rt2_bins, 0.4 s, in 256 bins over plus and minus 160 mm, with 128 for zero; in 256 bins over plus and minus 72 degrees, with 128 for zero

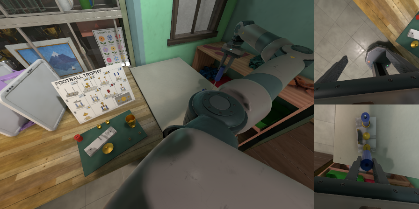R 99 -922 283, -1 0 -100, 89 -45 0, 35. L 410 364 396, 0 0 -100, 37 -93 0, 128. Base. Head -55 50. Camera 96 -65 714, 37 -53 -76, -82 -57 0

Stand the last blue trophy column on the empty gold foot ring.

0 128 128 123 128 128 128 204 128 128 128 128 128 128 0 128 128 128 128 128
